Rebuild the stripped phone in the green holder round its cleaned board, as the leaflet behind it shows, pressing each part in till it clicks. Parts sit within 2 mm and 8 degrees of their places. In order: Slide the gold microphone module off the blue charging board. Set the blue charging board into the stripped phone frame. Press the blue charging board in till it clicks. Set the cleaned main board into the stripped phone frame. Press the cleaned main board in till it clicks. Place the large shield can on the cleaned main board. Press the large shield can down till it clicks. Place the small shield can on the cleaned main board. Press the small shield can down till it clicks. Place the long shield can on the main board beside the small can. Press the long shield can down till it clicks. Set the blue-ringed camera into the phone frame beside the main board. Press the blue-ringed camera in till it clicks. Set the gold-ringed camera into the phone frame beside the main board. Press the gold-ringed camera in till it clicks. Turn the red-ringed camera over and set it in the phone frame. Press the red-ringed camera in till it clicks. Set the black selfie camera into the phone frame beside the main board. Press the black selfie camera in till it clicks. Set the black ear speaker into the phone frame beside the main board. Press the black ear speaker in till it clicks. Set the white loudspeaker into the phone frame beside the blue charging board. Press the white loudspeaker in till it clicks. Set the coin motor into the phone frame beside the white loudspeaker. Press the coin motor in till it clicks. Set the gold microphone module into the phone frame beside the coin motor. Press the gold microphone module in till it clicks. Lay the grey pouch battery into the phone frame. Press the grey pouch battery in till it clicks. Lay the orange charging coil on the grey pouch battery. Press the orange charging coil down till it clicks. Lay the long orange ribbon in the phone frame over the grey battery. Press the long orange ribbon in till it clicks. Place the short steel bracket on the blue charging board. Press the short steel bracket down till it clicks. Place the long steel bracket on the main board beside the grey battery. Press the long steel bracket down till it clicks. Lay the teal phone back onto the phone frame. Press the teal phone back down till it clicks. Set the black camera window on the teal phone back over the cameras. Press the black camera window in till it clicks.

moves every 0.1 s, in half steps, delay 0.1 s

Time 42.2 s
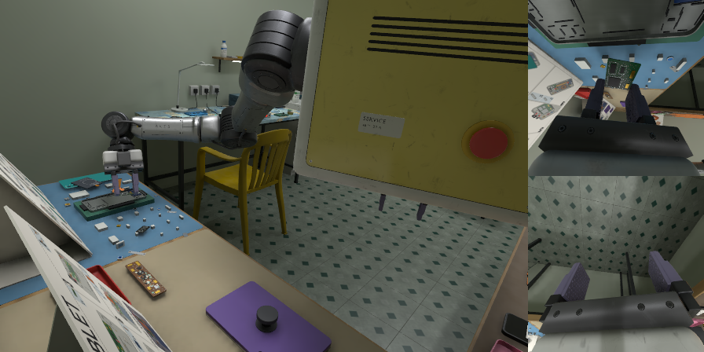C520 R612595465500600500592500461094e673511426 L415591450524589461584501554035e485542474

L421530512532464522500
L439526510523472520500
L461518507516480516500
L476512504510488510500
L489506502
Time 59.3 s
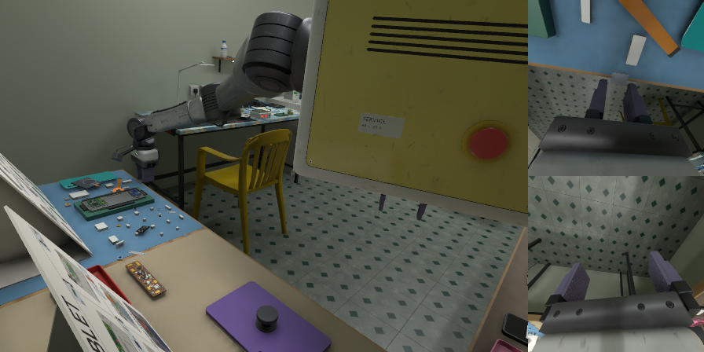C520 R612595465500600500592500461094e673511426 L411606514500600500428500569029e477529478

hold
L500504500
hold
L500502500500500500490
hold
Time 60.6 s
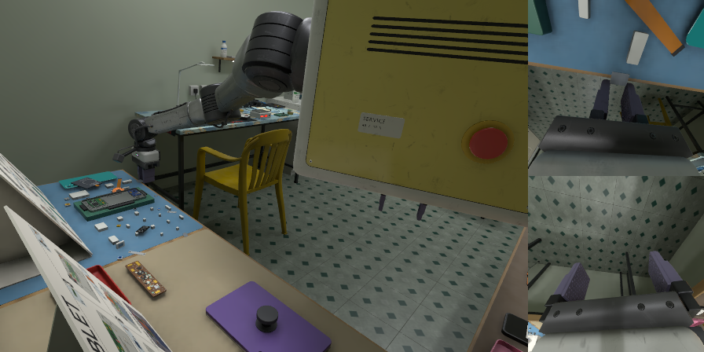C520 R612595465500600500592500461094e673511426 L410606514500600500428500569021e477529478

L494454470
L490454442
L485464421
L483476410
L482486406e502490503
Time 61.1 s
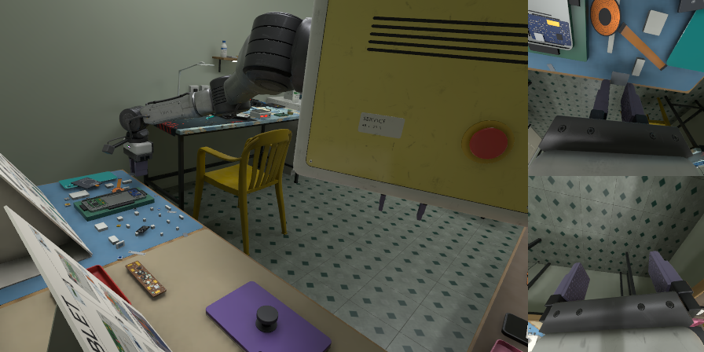C520 R612595465500600500592500461094e673511426 L407596499500600500428500569021e483524483

L484492405e496492501
L482496406
L482502406
R500500500 L482506406
L483510410
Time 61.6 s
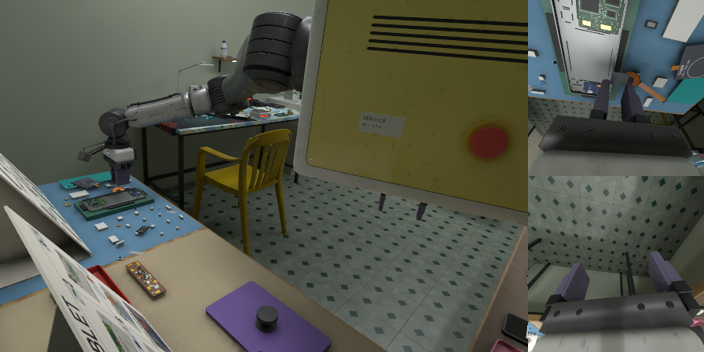C520 R612595465500600500592500461094e673511426 L403595474500600500428500569021e480524481

L486512422
L489510437
L492508460
L495504475
L498502489
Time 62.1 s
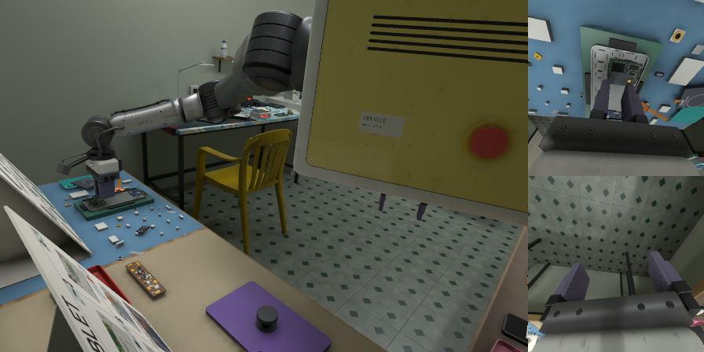C520 R612595465500600500592500461094e673511426 L400598459500600500428500569021e476527478

hold
hold
L501508502
L501516502
L500518500
L499514498
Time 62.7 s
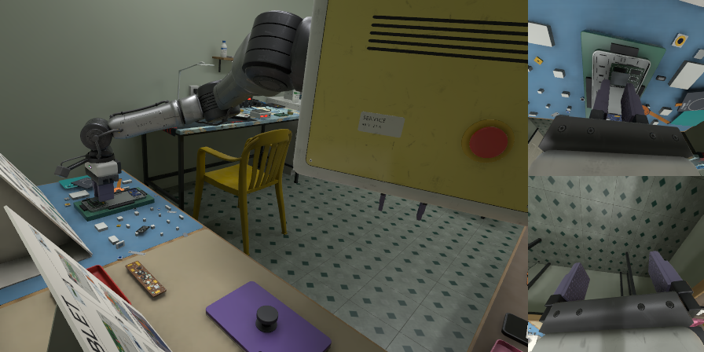C520 R612595465500600500592500461094e673511426 L400600459500600500428500569021e475529478

L500510500
L501506502
L501504502
L500502500500500500503
hold
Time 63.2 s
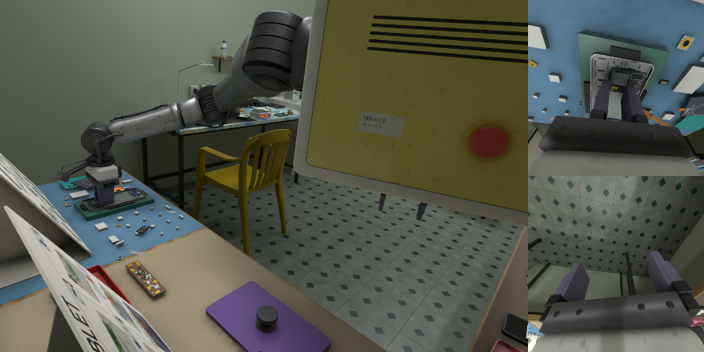C520 R612595465500600500592500461094e673511426 L400602459500600500428500569021e475529477

hold
L500498500
L500494500
hold
hold
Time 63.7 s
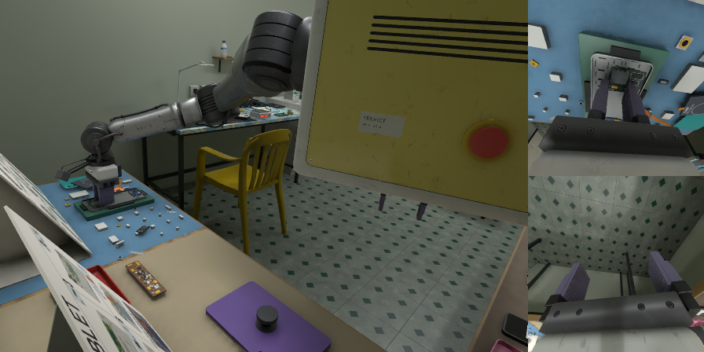C520 R612595465500600500592500461094e673511426 L400601459500600500428500569024e475529477

hold
L492500491500500500476
L483500482
L477498477e473498489
L479500480e477496491
L488502489
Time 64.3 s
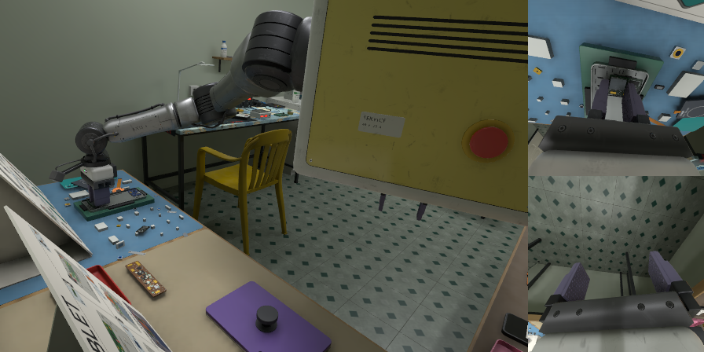C520 R612595465500600500592500461094e673511426 L397601456500600500428500569016e471529476

L497506495
L500510500
L500512500
L503518501
L503520501
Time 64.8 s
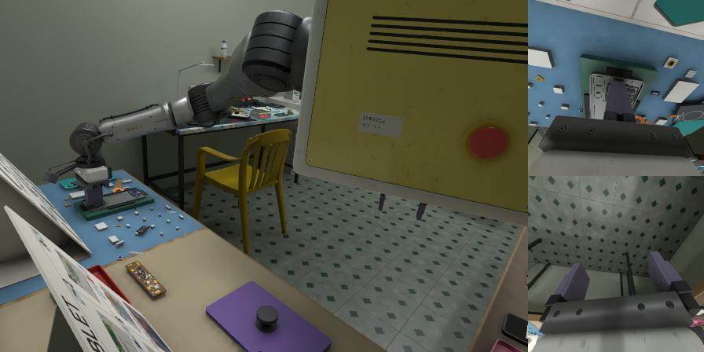C520 R612595466500600500592500461094e673511426 L395602455500600500428500569000e470529475

L503520501
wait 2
L503508501
L503498501500502500522
L506490505500514500500
L512482511500528500500
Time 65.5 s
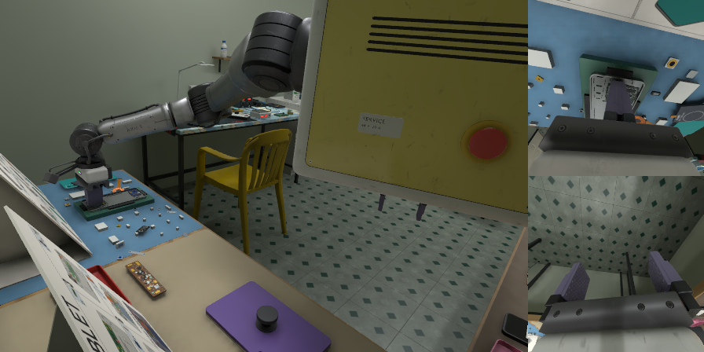C520 R612595465500600500592500461094e673511426 L396601455500600500429500570000e471529475

L520482518500546500500
L525484522500560500500
L528490524500568500500
L527490525500568500500
L527490525500570500500
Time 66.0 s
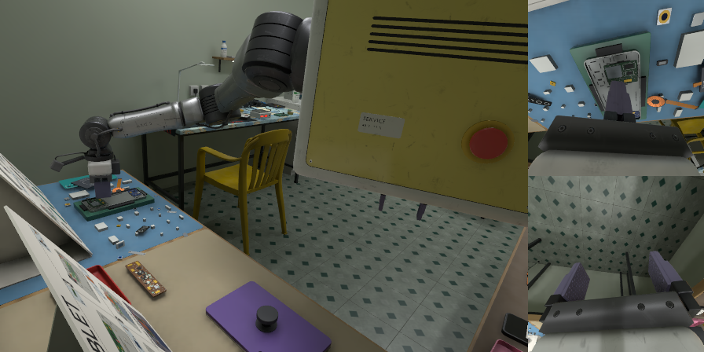C520 R612595465500600500592500461094e673511426 L402597460500600500470500595006e480531478

L527492525500570500500
L527494525500568500500
L528496524500568500500e535510505
L528498524500570500500
L528498527500570500500
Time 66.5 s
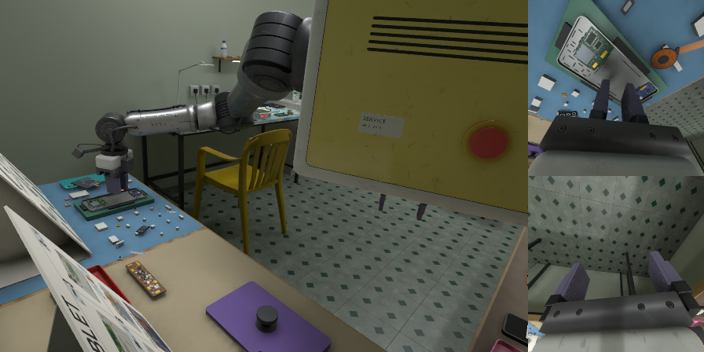C520 R612595465500600500592500461094e673511426 L409595467500600500532500595022e489534480

L527500525500568500500
L527502525500568500500
L527504525500568500500
L527504525500570500500
L528506524500570500500
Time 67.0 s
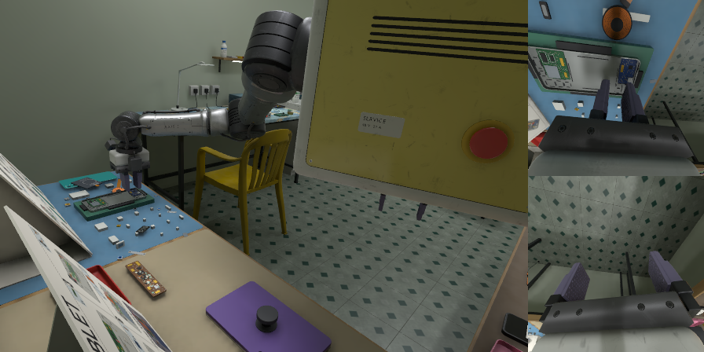C520 R612595465500600500592500461094e673511426 L416596473500600500582500557022e498540478

L528506524500568500500e529518493
L527508525500568500500
L527510525500568500500
L527512525500570500500
L528512524499568498500
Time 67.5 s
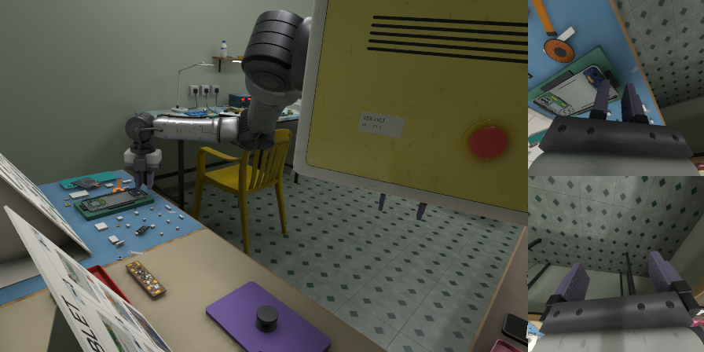C520 R612595465500600500592500461094e673511426 L423598480499600500600501498022e506547475

L523510520500558500500
L518510516500544500500
L510512510500528500500e508508494
L506514505500516500500
hold
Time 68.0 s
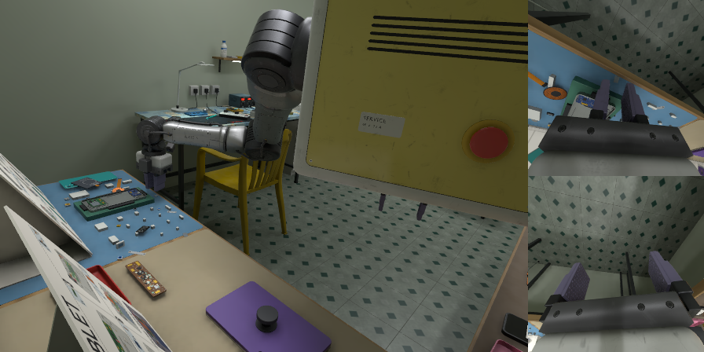C520 R612595465500600500592500461094e673511426 L428601484500600500591500458022e509551472

hold
hold
L498500501
L498502501500500500490
L500510500
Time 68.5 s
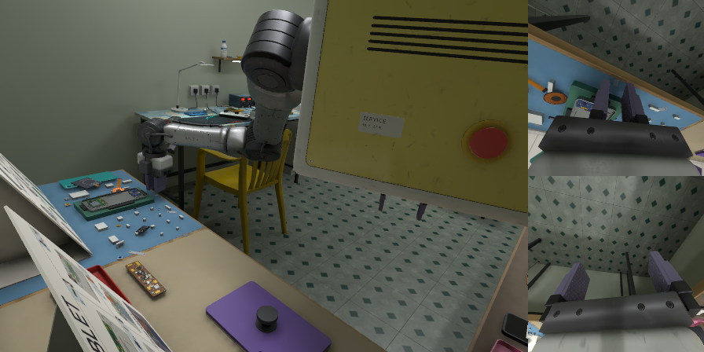C520 R612595465500600500592500461094e673511426 L428601485500600500590500456022e509551472

L500518500
L500520500
L500518500
L498514501
L498510501
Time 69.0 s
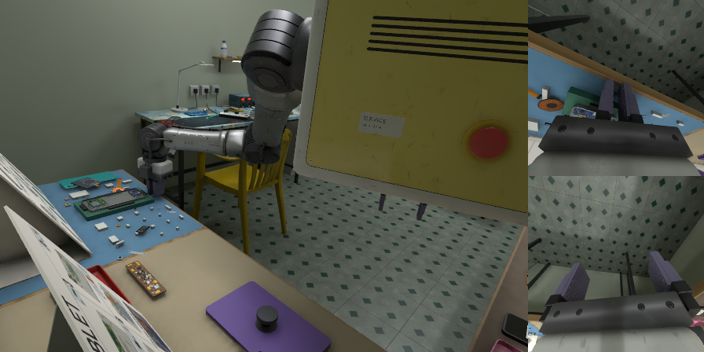C520 R612595465500600500592500461094e673511426 L428606485500600500590500456012e508552471

L500506500
L500506500
L500504500500500500503
L500504500500500500497
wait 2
L502504499500496500500
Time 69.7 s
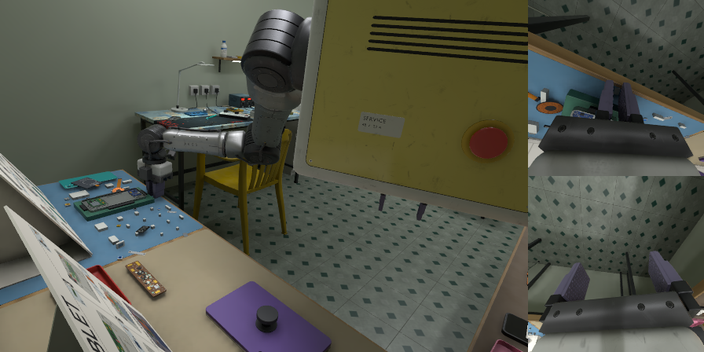C520 R612595465500600500592500461094e673511426 L428606485500600500590500456009e508553471

L502506499500492500500
L502504499500490500500
L503504501500490500500
L506504498500492500500
L512504497
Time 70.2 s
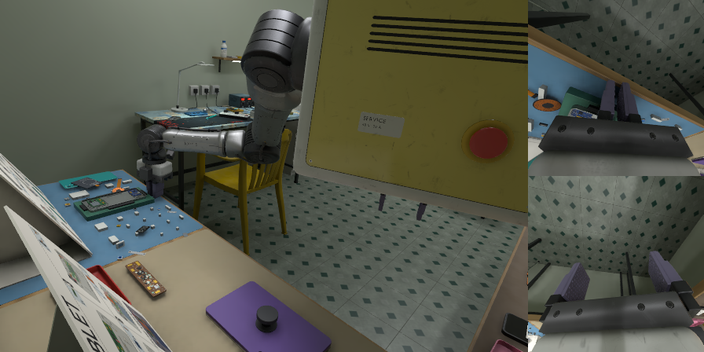C520 R612595465500600500592500461094e673511426 L428606485500600500593500463009e508552471

L520504494
L523504491
L525504490
L525504490
L522504493
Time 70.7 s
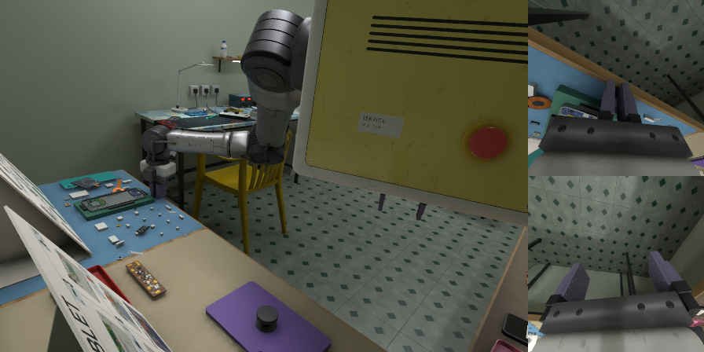C520 R612595465500600500592500461094e673511426 L432606483499600500593501464008e513553470

L517504493499502498500
L512504497499512498500e507500500
L506504498500524500500
L503504498500536500500
L502504496500544500500
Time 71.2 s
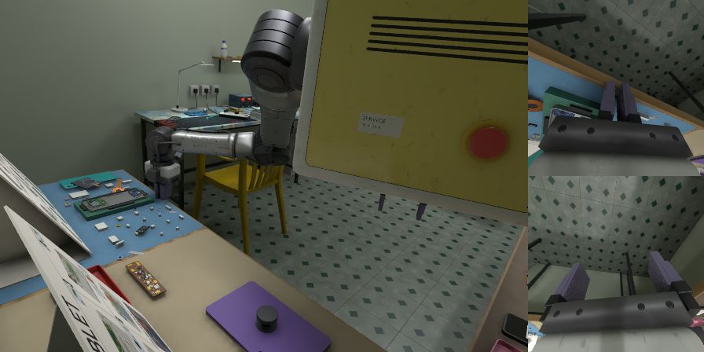C520 R612595466500600500592500461094e673511426 L435606482500600500588500453009e515554469

L501504497500542500500
L498504497500532500500
L496504498500520500500
L496504498500508500505
hold
